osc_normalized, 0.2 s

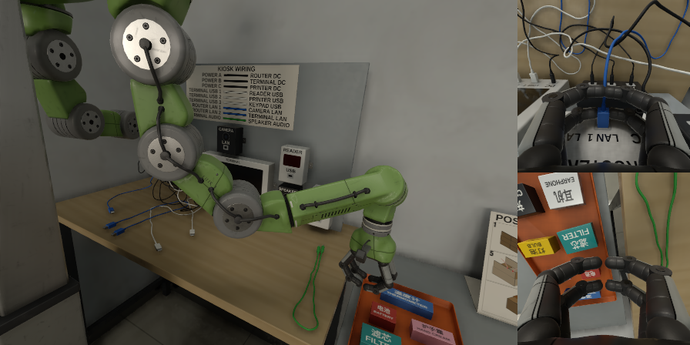R 337 -574 923, 5 0 -100, 17 99 0, 3, tips 19 -9 131, 18 10 130, -18 9 131, -18 -9 130. L 602 324 1043, 4 0 -100, 0 100 0, 0, tips 18 6 128, 18 -4 128, -18 -14 130, -18 14 130. Base. Camera -247 -581 1336, 85 45 -28, 49 -87 6

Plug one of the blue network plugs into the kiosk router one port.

[-0.002, 0.000, 0.000, 0.000, 0.000, 0.000, 0.96, 0.000, 0.000, 0.000, 0.000, 0.000, 0.000, 0.000, 0.000, 0.000, 0.000, 0.000, 0.000, 0.001, -0.001, 0.003, 0.000, 0.000, 0.000, 1.00, 0.000, 0.000, 0.000, 0.000, 0.000, 0.000, 0.000, 0.000, 0.000, 0.000, 0.000, 0.000, 0.000, 0.000, 0.000]
